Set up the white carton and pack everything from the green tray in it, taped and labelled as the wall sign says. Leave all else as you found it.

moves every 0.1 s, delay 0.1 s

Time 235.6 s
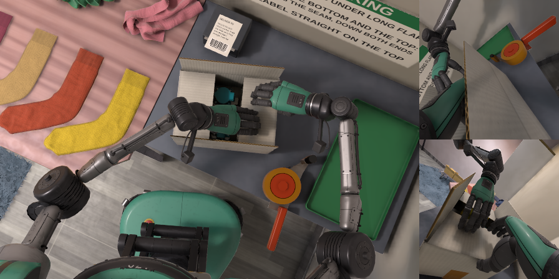C583 R535762302468594512411466529071t515504625i521589626m504589626r488589622l473587610e569714211 L505771289502599512400501508096t516537605i521370607m504369608r488369604l470376585e412723243

R501481500t500507500i500493500m500492500r500491499l499496499
R502462501t500511500i500489500m500488500r500489500l499493499 Lt502500501
R501457509499504498500t500511500i500489500m500488500r500488500e510483502 L498503500m501502501
R498462519496508497500t500510500i500489500m500487500r500488500l500491499e505484511 Lt501499501
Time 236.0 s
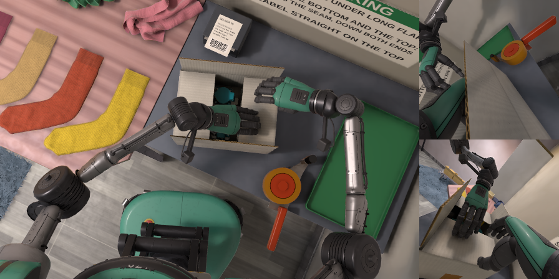C583 R536750304469594512411467531051t515513625i521579626m504578626r488578622l473580609e572709211 L505771289502599512400501508096t516537606i521370607m504369608r488369604l470376585e412723243

R495469530494512497500t500510500i500488500m500487500r500488500l500488500e497487520
R492476537493515496500t500510500i500487500m500487500r500488500l500487500 Lt500499501
R491478540493516495500t500510500i500488500m500494500r500495500l500493500 Lt501499501m501502502
R491480540493517495500t500511500i500493500m500495500r500495500l500495500
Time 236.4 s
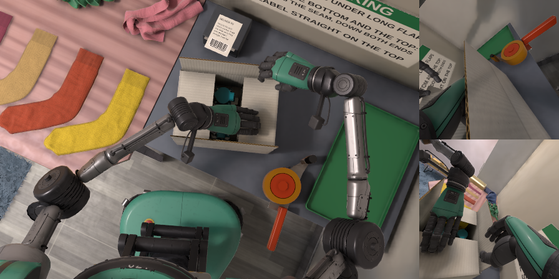C583 R533739318477597508417477551025t515524625i521564626m504564626r488564621l473566609e569704222 L505771289502599512400501508096t515537606i521370607m504369607r488369604l470376585e411723243

R492484539493516495500t500504499i500497499m500497499l500497500 Lt501499500m501503502
R493492536494514496500t501511497i500493498m500495499
R496509524496509497500t500503500i500499500m500499500 Li499501501
R498525509499504498500t500506499i500497500m500499500 Lt501499501
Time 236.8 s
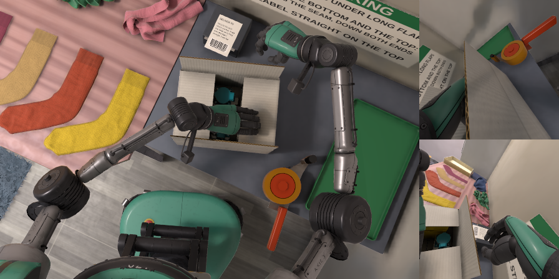C583 R531736332484599503428486568009t516535623i521558625m504560625r488562622l473564609e561700234 L505771289502599512400501508096t515537605i521370607m504369608r488369604l470376585e411723243

R500526493t499497501i500503501m500501500
R499517482t499498500m500501500 Lm501504502
R498508476500500498500
R496507472499500496500t500498501
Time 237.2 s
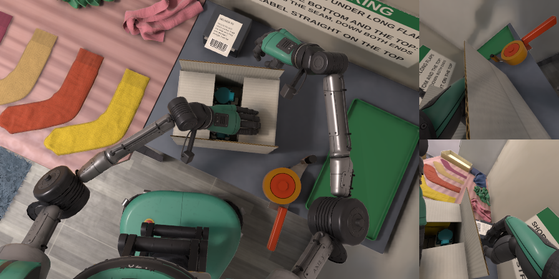C583 R530743326486599503428487569011t514535623i521561626m504561625r488562622l473563609e564704228 L505771289502599512400501508096t515537605i521370607m504369608r488369604l470376585e411723243

R496510471499500496500e519501476 Li500501501
R496513472499500496500
R496517474498500496500t503496501
R496521475498500496500t505494502
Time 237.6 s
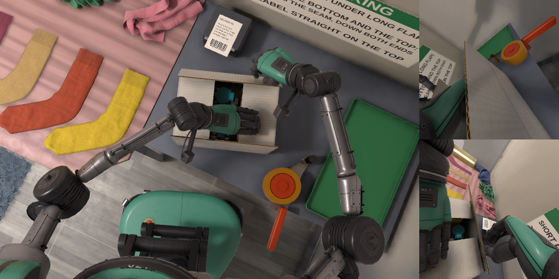C583 R529748315492600502428493569009t511537623i521561626m504561625r488562622l473563609e571704218 L505771289502599512400501508096t515537605i521370607m504369608r488369604l470376585e411723243

R497525478498500496500t506493502 Lm500504503
R497527483498500497500t507492502 Lt500500501
R498525488498500497500t508492502
R499523491t508492502
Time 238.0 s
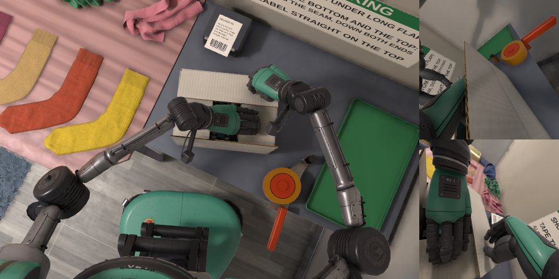C583 R528757309498600501428498569011t514535624i521561626m504561625r488562622l473563609e573706214 L505771289502599512400501508096t515537606i521370607m504369608r488369604l470376585e411723243

R499521493499500498500t506493502 Lt500499500
R499520495499500498500t504493502
R499514497
R500508499 Li501500500
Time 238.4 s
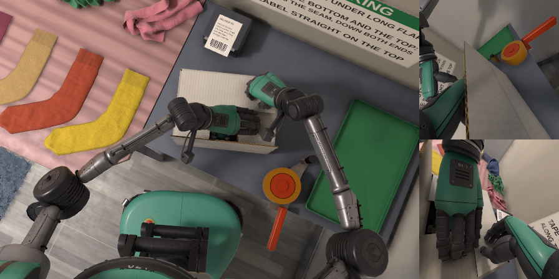C583 R528762307500600500428500569015t518531625i521561626m504561625r488562622l473563609e573707213 L505771289502599512400501508096t514537605i521370607m504370609r488369604l470376585e411723243

Rt500496501 Lm501504502
Lm501504501
Rt499497501 L498501501t501498503i500503503m501506504r500502502l501503503
L498485501t501492508i500509507m500509507r500508507l502507508
R501509499t498497501 L499466502t501488510i500513510m500512509r500512510l502511511e495490510
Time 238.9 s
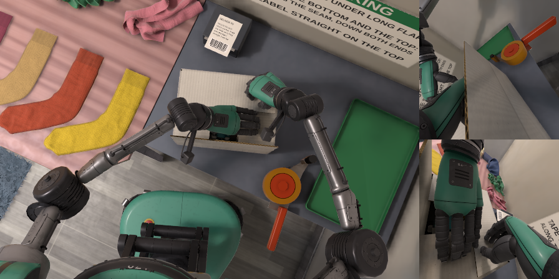C583 R528762307500600500428500569015t518531625i521561626m504561625r488562622l473563609e572707213 L505771289502599512400501508096t514536607i521371609m504372610r488370605l470378587e411722244

R501510499t498498500 L501453502500499499500t500489508i500513510m500511509r500512510l501512510e495486513
Rt497498500 L501453500500498499500t500492505i500512508m500511508r500513509l500512509
L500464499499493497500t500495503i500513507m500511507r500513508l500510507
Rt496499500 L499477498498487495500t500496503i500514506m500512505r500514505l500510506
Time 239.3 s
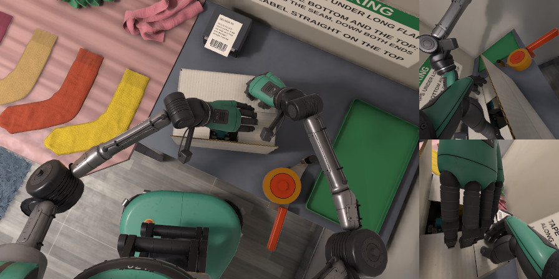C583 R528762307500600500428500569015t518531625i521560625m504561625r488562622l473563609e572707213 L505752289504599512400503505096t515523617i521387621m504386621r488385618l472393600e408718248

L499484497497483493500t500496503i500512504m500512503r500513503l501508505
Rt495500500 L499487497498483493500t500495503i500509502m500511501r500511501
L500488497498483493500t500492504i500509500m500511500r500512500l500503502
Rt495501500 L500489497498483493500t500489504i500511500m500512500r500511500l500505502
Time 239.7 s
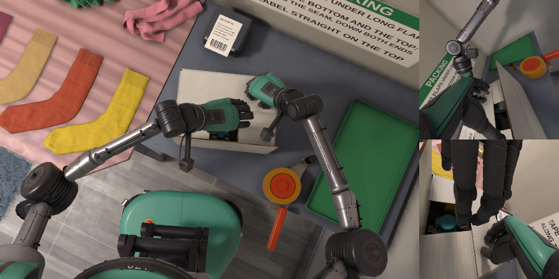C583 R528762307500600500428500570015t517531625i521560625m504561625r488562622l473563609e572707213 L505745287511599511402512482096t515517621i521402626m504401625r488402622l472402606e404722244

Rt495501500 L500489497498483493500t500488503i500511500m500512500r500511500l500509503
Rt494501500i500501500 L500489497498484494500t500489502i500505500m500505500r500505500
L499489497498484494500t500490500i500504500m500505500r500504500l500504501
Rt494501500 L500489496498483494500t500488500
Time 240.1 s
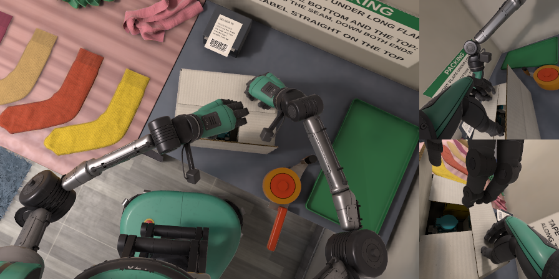C583 R528762306500600500428500570014t516532625i521561625m504561625r488562622l473563609e573707213 L505740285518598512412521458076t515503624i521413626m504413625r488413622l473414610e403726240

Rt494501499 L500489497498483493500t500489500i500502500
L500488497498483493500t500491501i500506500m500504500e501507493
Rt494501499 L500488497498483494500t500499500i500501500m500501500l499495499e499502498
Ri501500500 L500490496498484494500t500497500i500501500l499497499e502503496
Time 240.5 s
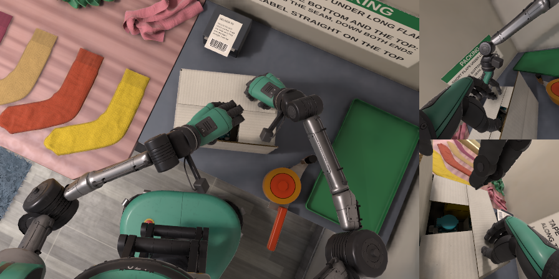C583 R528763306500600500428500570014t516532624i521561625m504561625r488562622l473563609e573708213 L505734282524596515427528437059t515491625i521418626m504417625r488415622l474416611e403729236

L500500495499486494500t500500499i500497500m500498500l499497499e502508489
Rt495502500 L501513494499490496500m500499500l500501500
L501522496499494498500i500499500l499497499
L501526500
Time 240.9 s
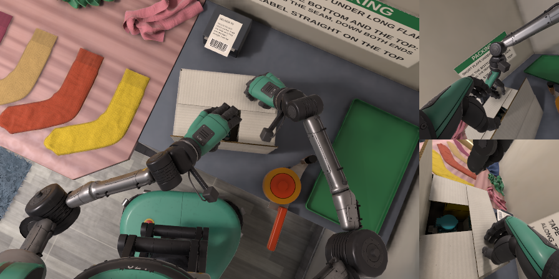C583 R528763306500600500428500570013t513533624i522561625m504561625r488562622l473563609e573707213 L505735279528594518442532425060t515491624i521416626m504416625r488415622l474417611e403733231

Rt498501500 L502522510498500501500
Rt499500500i499500500 L503514522496500503500
Rt500499500 L503508529495500504500
Rt501499500 L501509530495500505500
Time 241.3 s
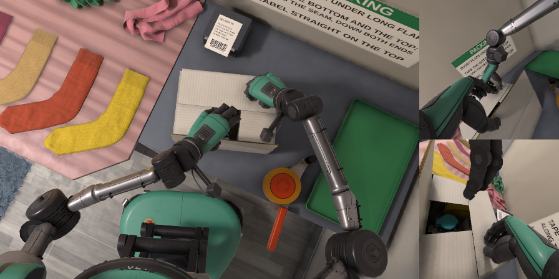C583 R528763306500600500428500569012t511534624i521561625m504561625r488562622l473563609e573707213 L506743284526595515442527423062t516492624i521416626m504416625r488415622l474416611e405732233

Rt502499500 L497512529495500504500t498497501
Rt503499500 L494516528495500504500
Rt504499501 L491520526495500505500t493496501
Ri500500501 L489523524495500505500t492496500
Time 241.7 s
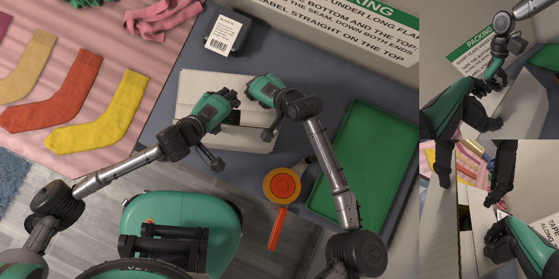C583 R528763306500600501428499569012t511534624i521561625m504561625r488562622l473563609e573708213 L504748295520598507441518421062t521493625i521416626m504416625r488415622l474416611e408728238

Rt505499501 L489525521495500504500t490496500
Rt505498501 L490526517495501504500t489495499
Rt506498501 L492525513496501504500t489495499
L495523509497500503500
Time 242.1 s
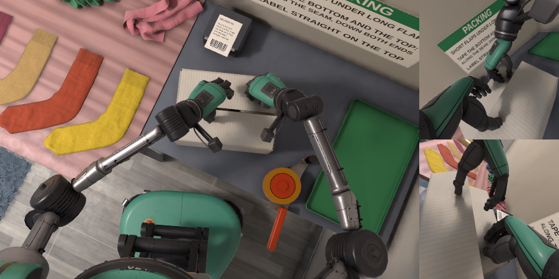C583 R528762307499600501428499569012t513533624i521560626m504561625r488562622l473563609e573708213 L500757301514599499440507420060t517491625i521416626m504416625r488415622l474416611e408727239

R501509500499500499500t506498501i499502500 L498521506498500503500
L499520505498500503500
L499515504t496499500
hold
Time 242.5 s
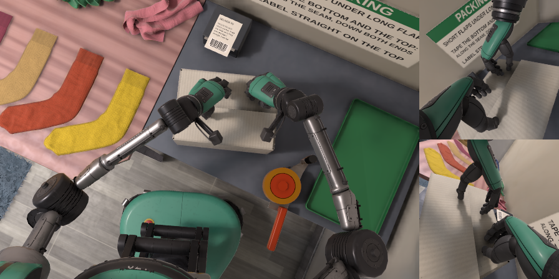C583 R528762307500600501428500569012t516533624i520560625m504561625r488562622l473563609e573707213 L499764303510599495441502420058t512489624i521416626m504416625r488415622l474416611e410726240

L499504501500501500500t498500500
Ri501502500 Lt499500500
Rt502498500 Lt500501500
R500508499t501496500i501504500m500502500r500502500l500502500 Lt501502500
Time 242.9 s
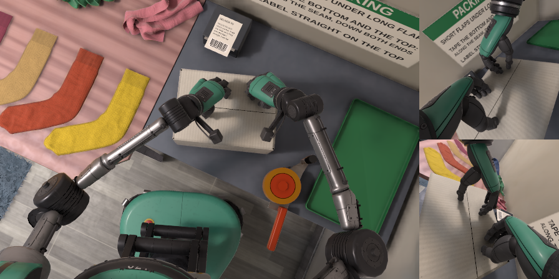C583 R528763307501600500428500569013t517533624i521561625m504561625r488562622l473563609e573707213 L499765303510599495440502420058t511488624i521416626m504416625r488415622l474416611e410726240

R499497499501501500500t500489500i500510501m500508500r500507500l500508500 L499505501
R498483499502503499500t500481500i500518500m500512500r500512500l500511500 L499506500t502502500
R497476500507507498500t499478500i500521500m500517500r500511500l500515500 L499507499t502502500
R496478500511511496500t498484500m500517500r500513500l500514500 Lm499498501
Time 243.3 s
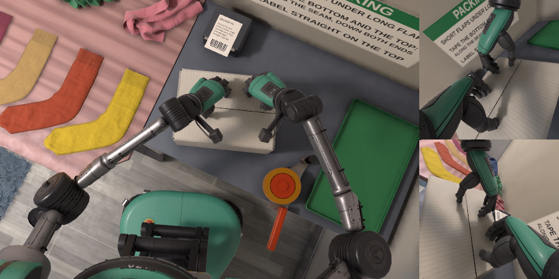C583 R527757307502600505432498573044t517517624i521578625m504573625r488572622l472575609e575705210 L499765304510599495440502420059t512490624i521416626m505417625r488415622l474416611e410726240

R496483498513513496500t498492500i500507500r500512500 Lt503501500
R495486497513513497500 Lt503502500l499497499
R495488495513513498500t499500500r500505500l500503500 Lt504502500m499498501
R495490493513514499500l500503500 Lm499497501
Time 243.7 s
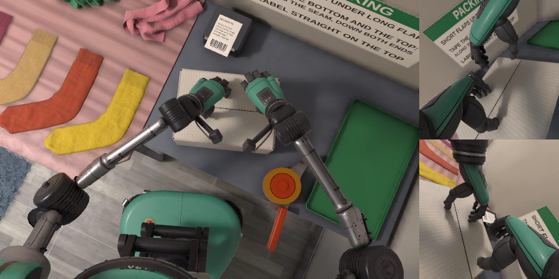C583 R526750305510597523446486583061t515509624i521585625m504584625r488584622l472585609e579704203 L499765304510599495440502420059t512490624i521416626m504417625r488415622l473416611e410726240

R496492490512514499500 Lt505502501
R496494488512514500500 Lt505502501
R497496487513514501500 Lt506502501
R498498486512515501500e498511483 Lm499497501
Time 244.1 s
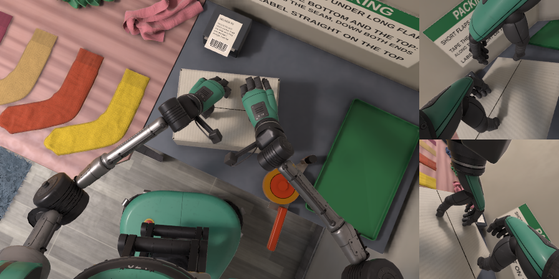C583 R524747302515592536462472588061t515509624i521585625m504584625r488585622l472587609e579705198 L499765304510599495440502420059t513490624i521416626m504416625r488415622l474416611e410726240

R498500484512515502500 Lt506503500
R498501482512515503500
R499503479511515503500 Lm500497501
R499505477510515504500
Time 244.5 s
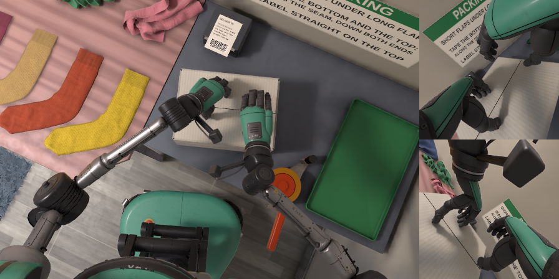C583 R523747293521585549486453587061t515509624i521585625m504584625r488585622l472587609e577713187 L499765304510599495440502420061t516492624i521416626m504416625r488415622l473416611e410726240

R500507476510516505500
R501509474510516506500 Lt502500500
R501510472509516506500 Lm500496501
R501512471508515507500 Lt501500501
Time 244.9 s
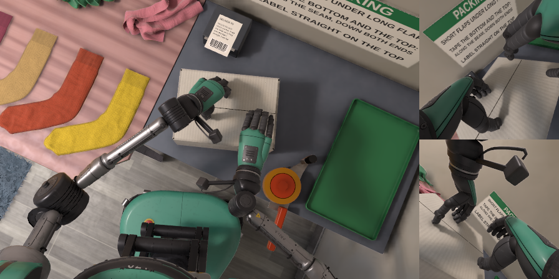C583 R524750282526579555511441580061t515509624i521585625m504584625r488585622l472587609e571720176 L499765304510599495440502420061t517492624i521416626m504416625r488415622l473416611e410726240

R503514470507516507500e487510478
R504515470506516508500 Lt500500501
R504515470505516508500
R505517468504516509500 Lt499500500
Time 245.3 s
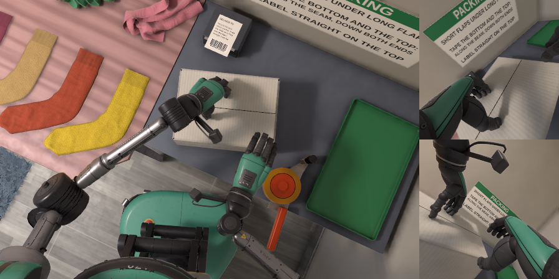C583 R525755269529577556536437569061t515509624i521585625m504584625r488585622l472587609e566724167 L499765304510599495440502420061t517491625i521416626m504416625r488415622l473416611e410726240

R506517468503516509500
R507516468502516509500
R507516469501517509500 Lt499499499
R508517470500517509500e489502483 Lt498499499
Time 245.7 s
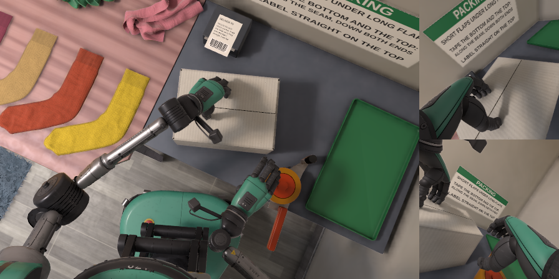C583 R528762254531579552559441555061t515509624i521585625m504584625r488585622l472587609e560725157 L499765303510599495440502420061t517491625i521416626m504415625r488415622l473416611e410726240

R509517470499516510500
R510516470498516509500 Lt498499500
R511515472497517509500
R512515473497517509500 Lt497498500
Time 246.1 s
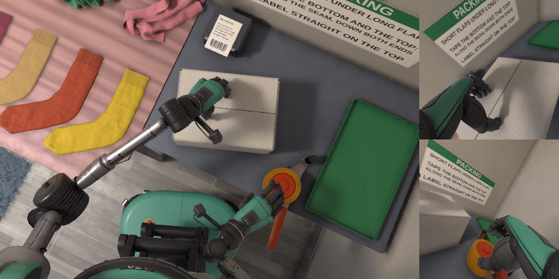C583 R532769241531585543578452539061t515509624i521585625m504584625r488585622l472587609e556725150 L499765303510599495440502420061t516491624i521416626m504415625r488415622l473416611e410726239

R513514474496517508500 Lm501498501
R513513475495516508500
R513512477494516508500 Lt497498501
R514512478493517508500e493499491
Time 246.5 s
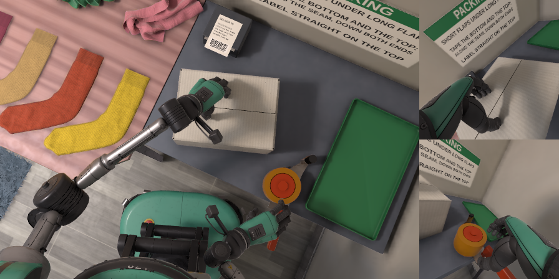C583 R537775231529590532590463523061t515509624i521585625m504584625r488585622l472587609e553723145 L499765303510599495440502420061t516491624i521416626m504415625r488415622l473416611e410726239

R515511480493516507500
R515510481492516506500 Lt497498500
R516508483491516506500 Lt496498500
R516507485491515506500e477505490
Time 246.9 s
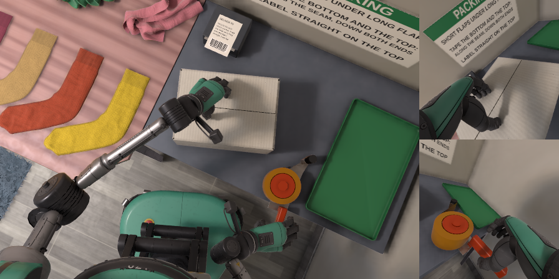C583 R544780220525596513597475501061t515509624i521585625m504584625r488585622l472587609e548723140 L499765303510599495440502420061t516491625i521416626m504415625r488415622l473416611e410726240

R510505490494510503500e478505491
R504502496 Lm501499501
Lt496498499
hold
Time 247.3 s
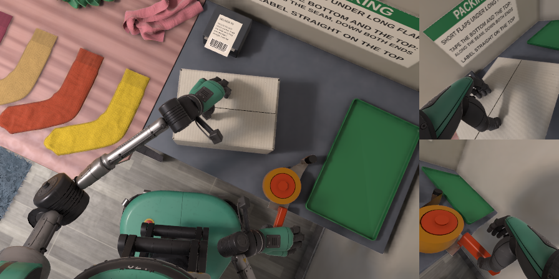C583 R547781217523597506597478494061t515509624i521585625m504584625r488585622l472587609e542724138 L499765303510599495440502420061t515491625i521416626m504415626r488415622l473416611e410726240

hold
Lm500500501
R500500502 Lt498498500
hold
Lt499498500m499500500
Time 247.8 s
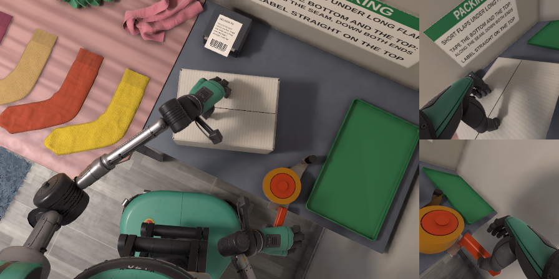C583 R547781217523597506597477494061t515509624i521585625m504584625r488585622l472587609e542725138 L499765303510599495440502420060t513490624i521416626m504415625r488415622l473416611e410727239

hold
Lt500498500
hold
R500506502
R500517502 Lt501498501
R501526501 Ll499497499
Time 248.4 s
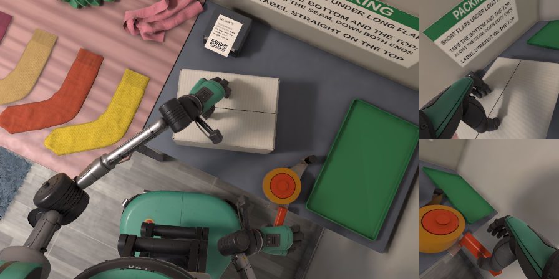C583 R547784218523597506597477494061t515509624i521585625m504584625r488585622l472587609e542725139 L499765303510599495440502420060t513490624i521416626m504415625r488415622l473416611e410726240

R501531501 Lt502499501
R500533501500500501500 Lt502499500m500501500
R500533501e497507507
R500530500e498506507 Lt502499500
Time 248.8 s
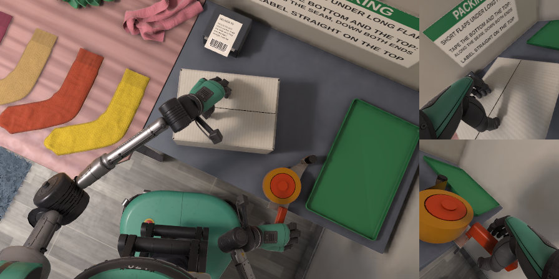C583 R547798218522597506597478494061t515509624i521585625m504584625r488585622l472587609e539728141 L499765303510599495440502420060t514490624i521416626m504415625r488415622l473416611e410726240

R500523501 Lt503499500
R500514500 Lm499501501
hold
R500501501
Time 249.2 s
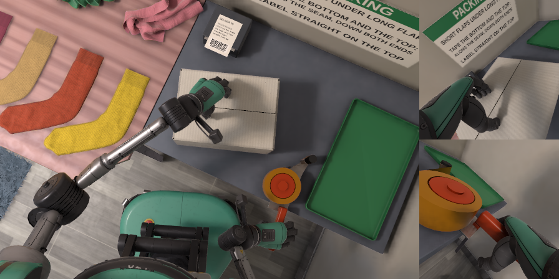C583 R547805218522597506597478494061t515509624i521585625m504584625r488585622l472587609e538730143 L499765303510599495440502420060t514491624i521416626m504415625r488415622l473416611e410726240

R500500501 Lt503499500m499501501
hold
Rt513503500i500490500m500492500r500490500l498495501 Lt504499500
Ri502494502m499494502r497494502l498488502 Lm499501500
Rt512503500i502487499m500488498r498488498l498488502
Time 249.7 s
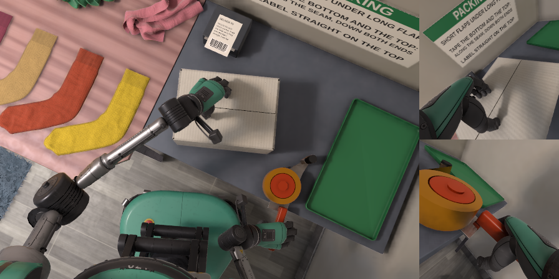C583 R547805218522597506597478494053t525511625i522578626m504579626r487578622l471582610e538730143 L499765303510599495439503420060t515491624i521416626m504415626r488415622l473416611e410726240

Rt510501499i502487498m501488497r499488498l499488501
Rt510500499i502487498m501488497r501488498l500488500 Lt503499501
Rt509500499i500488497m501489496r501489497l501489500
Rt508500498i499488496m500489495r501489496l503489499
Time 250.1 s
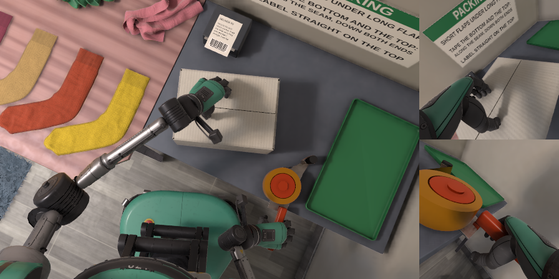C583 R547805218522597506597478494038t537511624i524564624m505565622r486565620l470566611e538730143 L499765303510599495440502420060t515490624i521416626m504416625r488415622l473416611e410726240

Rt508500498i498489496m500489495r501489496l504490498
Rt508500498i498489495m500490494r501490495l504490498
Rt507500499i498489495m500490494r502490495l504490497
Rt507500498i498490494m500491493r502490494l504491496
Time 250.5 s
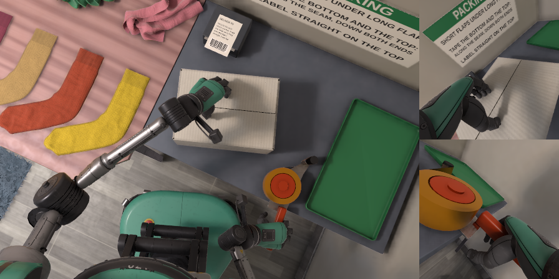C583 R547805218522597506597478494024t546511621i522549618m505552615r488551614l475554609e538730143 L499765304510599495440502420060t515490625i521416626m504416625r488415622l473416611e410726240

Rt507500498i498490494m500491493r501491494l504491496
Rt506500498i499490493m501492492r501491493l503491495 Lt502500500
Rt501516501i499494498m501492493r501492493l501496497
Rt497519500i499498499m500493492r501492493l504492495
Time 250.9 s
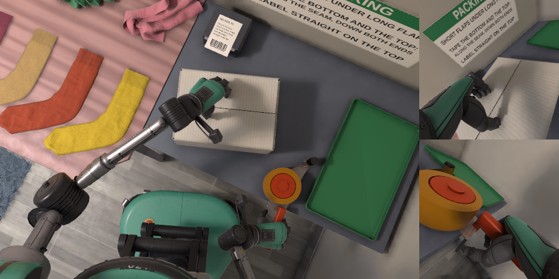C583 R547805218522597506597478494010t553514620i520537611m505541605r490540606l478542603e538730143 L499765304510599495440502420060t515490625i521416626m504416625r488415622l473416611e410726240

Rt494530495i500496496m500493492r501492492l504492494
Rt494529491m500494491r501493492l504493494
Rt495528488i499494493m500494491r501493492l505493493
Rt495524486i501493493m500495491r501494491l504494494
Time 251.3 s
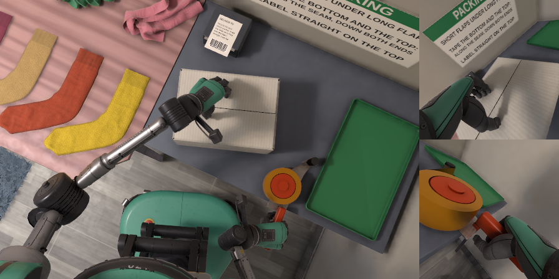C583 R547805218522597506597478494000t546550613i519533606m505533595r491531596l481534597e538730143 L499765304510599495440502420060t515490624i521416626m504416625r488415622l473416611e410726240

Rt495520488i500493492m500495491r501494491l503496495 Lt502500500
Rt496517488i501495494m500496492r501495491l503498496
Rt495516485m500498493r500496492l503499497
Rt494517480i500498497m500500495r500498493l503499497
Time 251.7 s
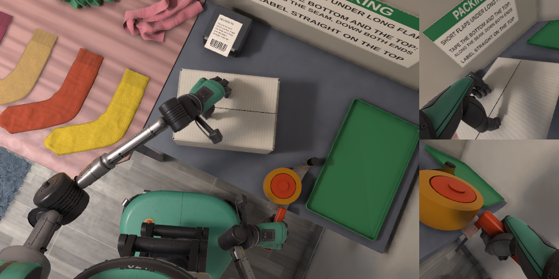C583 R547805218522597506597478494000t542567601i520529600m505527584r492524586l482529591e538730143 L499765304510599495440502420060t515491624i521416626m504416625r488415622l473416611e410726240

Rt494517478m500501496r500499494l503500497
Rt495516480m500501497r500500495
Rt496515483m500501497r500500496l503500497
hold
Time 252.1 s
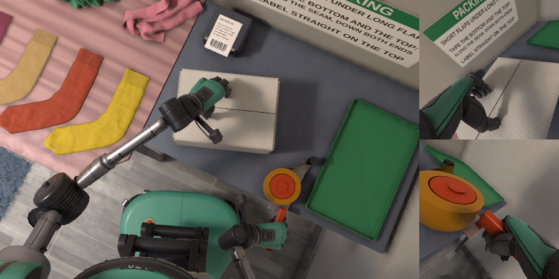C583 R547805218522597506597478494000t538570595i520531601m505529579r492524580l482528587e538730143 L499765304510599495440502420060t515491624i521416626m504416625r488415622l473416611e410726240

hold
R500499500t500514484m500502497r500501496 Lt501500500
hold
Rt500514484r499501496
Rr499501496l502500499 Lm500501501
Rr499500495
Rt499506498i499500498m500502498r499502498l499504501
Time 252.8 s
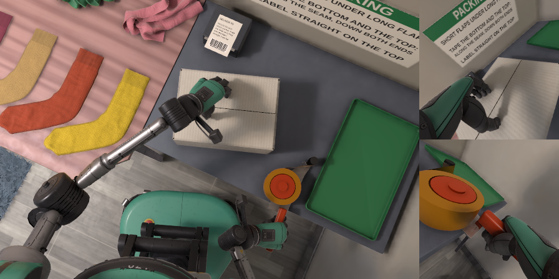C583 R547805218522597506597478494000t539571594i520532602m505530578r492526576l483527586e538730143 L499765304510599495440502420060t515491624i521416626m504416625r488415622l473416611e410726240

Rt497513488i499499496m500501496r500500495l500500497
hold
Ri499498497l501497495
Rt498512487l501497494
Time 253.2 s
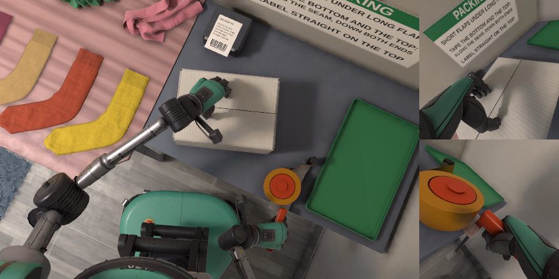C583 R547805218522597506597478494000t538571596i520533600m505530578r492526575l481528585e538730143 L499765304510599495440502420060t515491624i521416626m504416625r488415622l473416611e410726240

Ri499499498l502497493 Lt501500501
hold
hold
hold
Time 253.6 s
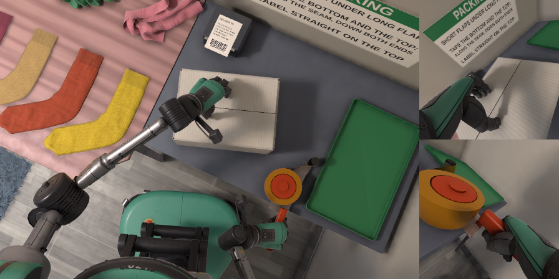C583 R547805218522597505597478494000t538572595i519534600m506530577r492526575l481526579e538730143 L499765304510599495440502420060t515491625i521416626m504416626r488415622l473416611e410726240

hold
Lm499500500
hold
Lt501501500
R500498501
Lt501501499
hold
Lm500499500
hold
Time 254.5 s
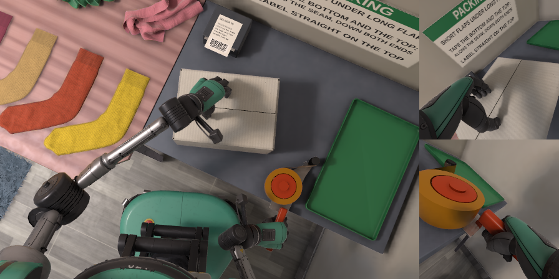C583 R547805218522597505597478494000t537572595i519534599m506530577r492526575l481526579e538730143 L499765304510599495440502420060t515491624i521416626m504416625r488415622l473416611e410726240

R500497500
R500486500
R500472501501499500500 L499508499t501500501
R507464509497497500500 Lm500500501
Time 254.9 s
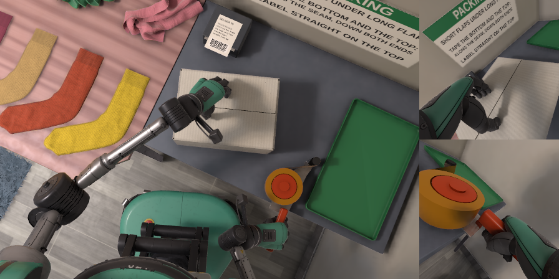C583 R547799218522597505598479495000t537572595i519534599m506530577r492526575l481526579e539729142 L499765304510599495440502420061t515491624i521416626m504416625r488415622l473416611e410726240

R516461516493493500500e521495507
R524462524490490501500e527496514
R528463528488488502500e528497518
R529464530488486502500e529496521
